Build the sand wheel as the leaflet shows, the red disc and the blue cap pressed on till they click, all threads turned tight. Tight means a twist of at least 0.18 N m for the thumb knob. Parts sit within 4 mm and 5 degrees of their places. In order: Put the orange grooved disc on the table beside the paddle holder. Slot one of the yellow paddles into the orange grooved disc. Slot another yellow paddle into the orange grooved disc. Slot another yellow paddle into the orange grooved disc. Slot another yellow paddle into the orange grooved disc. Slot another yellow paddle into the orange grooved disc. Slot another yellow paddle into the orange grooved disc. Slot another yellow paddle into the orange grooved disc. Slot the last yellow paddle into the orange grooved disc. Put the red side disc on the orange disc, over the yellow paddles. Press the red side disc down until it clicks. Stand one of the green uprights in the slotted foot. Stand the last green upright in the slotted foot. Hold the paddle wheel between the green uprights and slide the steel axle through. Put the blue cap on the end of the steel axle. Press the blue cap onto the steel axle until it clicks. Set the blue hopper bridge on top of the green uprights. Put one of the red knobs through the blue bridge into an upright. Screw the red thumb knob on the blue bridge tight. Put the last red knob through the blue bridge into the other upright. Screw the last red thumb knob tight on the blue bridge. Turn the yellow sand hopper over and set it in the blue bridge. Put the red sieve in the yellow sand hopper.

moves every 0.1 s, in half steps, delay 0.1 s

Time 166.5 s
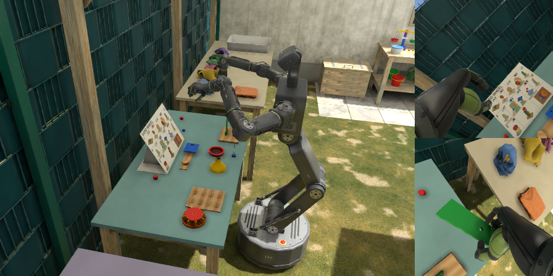C531 R534752865502587450485550586028t516518607i517577608m506545563r490542556l478542551e609709844 L491694697456588519574547451026t515474624i524432626m506432625r491460566l479461560e553696610

B492451461
B492449460
B493452462
B494459468
B496470476
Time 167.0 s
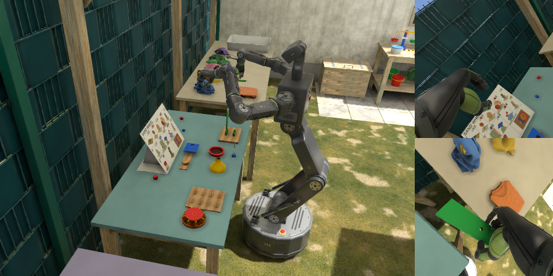C531 R569753905494586449497551586028t516518607i517577608m506545563r490542556l478542551e639709870 L503694746459588524566547441027t515474624i524432626m506432625r491460566l479461560e550696646

B498484486
hold
hold
hold
hold
